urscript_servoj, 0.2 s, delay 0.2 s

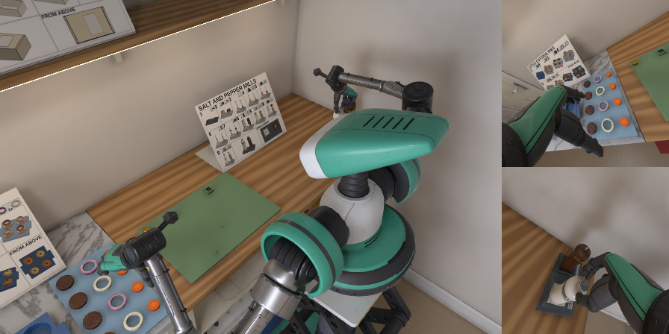R joints -14 109 12 88 72 -88 100, 434 -616 187, 0 0 -100, -8 -100 0, 33, tips 14 22 124, 24 70 125, 7 72 126, -10 39 62, -22 39 57. L joints -4 55 55 126 63 -108 16, 342 480 239, 0 0 -100, -96 -26 0, 96, tips 15 12 123, 21 -106 124, 4 -106 125, -13 -107 122, -28 -104 102. Torso joints 267. Base. Camera -231 654 1037, 52 -55 -65, -73 -69 0
servoj([-0.2410, 1.9109, 0.2139, 1.5335, 1.2567, -1.5410, 1.7392]) # right
rq_move(166) # right
set_thumb([0.014, 0.022, 0.124]) # right
set_index([0.024, 0.070, 0.125]) # right
set_middle([0.007, 0.072, 0.126]) # right
set_ring([-0.010, 0.039, 0.062]) # right
set_little([-0.022, 0.039, 0.057]) # right
servoj([-0.0638, 0.9555, 0.9628, 2.2063, 1.1000, -1.8784, 0.2772]) # left
rq_move(0) # left
set_thumb([0.015, 0.012, 0.123]) # left
set_index([0.021, -0.106, 0.124]) # left
set_middle([0.004, -0.106, 0.125]) # left
set_ring([-0.013, -0.107, 0.122]) # left
set_little([-0.028, -0.104, 0.102]) # left
set_torso([0.267])
set_base([0.000, 0.000, 0.0000])

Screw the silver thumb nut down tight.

servoj([0.2805, 1.7857, -0.1927, 1.6625, 1.1510, -1.3779, 1.3514]) # right
rq_move(165) # right
set_thumb([0.015, 0.022, 0.124]) # right
set_index([0.024, 0.071, 0.125]) # right
set_ring([-0.009, 0.039, 0.065]) # right
set_little([-0.021, 0.039, 0.059]) # right
servoj([-0.0600, 0.9606, 0.9631, 2.2014, 1.1034, -1.8795, 0.2775]) # left
set_torso([0.265])
set_base([0.000, 0.000, 0.0001])
